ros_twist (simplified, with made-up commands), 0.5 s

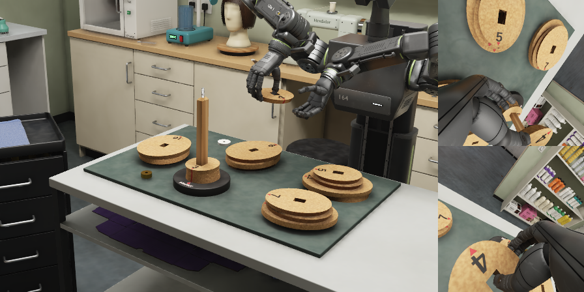R 563 -93 1126, -4 1 -100, 94 -33 -4, 32, tips 14 15 104, 17 60 105, 4 60 105, -11 57 102, -23 67 92. L 488 -26 1103, 94 -35 5, -8 -6 100, 45, tips 13 -10 105, 18 -68 105, 3 -68 106, -11 -68 102, -23 -70 92. Base. Camera 1923 733 1591, -76 -54 -36, -59 81 2

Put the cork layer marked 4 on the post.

right_twist: {linear: {x: 0.040, y: 0.026, z: -0.026}, angular: {x: 0.00, y: 0.00, z: -0.47}}
right_gripper: {position: 0.017}
right_thumb: {thumb_x: 0.000, thumb_y: 0.000, thumb_z: 0.000}
right_index: {index_x: 0.000, index_y: 0.000, index_z: 0.000}
right_middle: {middle_x: 0.000, middle_y: 0.000, middle_z: 0.000}
right_ring: {ring_x: 0.000, ring_y: 0.000, ring_z: 0.000}
right_little: {little_x: 0.000, little_y: 0.000, little_z: 0.000}
left_twist: {linear: {x: 0.000, y: 0.001, z: 0.000}, angular: {x: 0.00, y: 0.00, z: 0.00}}
left_gripper: {position: 0.045}
left_thumb: {thumb_x: 0.000, thumb_y: 0.000, thumb_z: 0.000}
left_index: {index_x: 0.000, index_y: 0.000, index_z: 0.000}
left_middle: {middle_x: 0.000, middle_y: 0.000, middle_z: 0.000}
left_ring: {ring_x: 0.000, ring_y: 0.000, ring_z: 0.000}
left_little: {little_x: 0.000, little_y: 0.000, little_z: 0.000}
cmd_vel: {linear: {x: 0.000, y: 0.000}, angular: {z: 0.000}}
